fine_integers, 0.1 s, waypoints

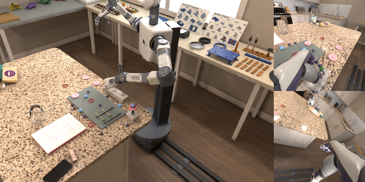R 338 -525 261, 0 0 -100, 100 0 0, 96, tips 15 -12 123, 21 106 124, 4 106 125, -13 107 122, -28 104 102. L 459 166 73, -6 -65 -76, -100 8 1, 4, tips 16 -32 124, 16 -59 126, 6 -44 67, -10 -42 58, -22 -41 53. Base. Camera 717 1505 1072, -27 -74 -62, -95 32 3
33836,-52540,26092,-22212,-22216,-5,9600,1494,-1202,12307,2112,10564,12424,395,10632,12533,-1255,10667,12163,-2814,10435,10223,45860,16599,7269,17253,-18647,6331,418,1555,-3225,12421,1589,-5877,12552,633,-4410,6666,-969,-4185,5846,-2167,-4057,5315,0,0,0

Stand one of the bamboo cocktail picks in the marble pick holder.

33838,-52541,26092,-22212,-22217,-5,9600,1492,-1200,12307,2113,10562,12425,393,10631,12533,-1256,10666,12164,-2815,10434,10224,45871,16614,6990,17279,-18704,6421,86,1659,-3911,12233,1683,-5238,12351,623,-4397,6717,-974,-4198,5833,-2124,-4058,5356,30,-28,-3
